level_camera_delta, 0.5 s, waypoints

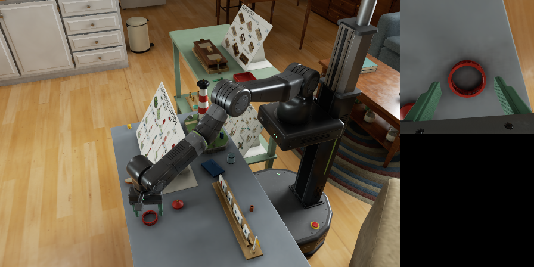R -193 958 717, 0 100 0, -100 0 -2, 74. Base. Camera 1739, 0 63 77, 100 1 0

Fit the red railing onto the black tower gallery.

R500527500500500500500 B500500500
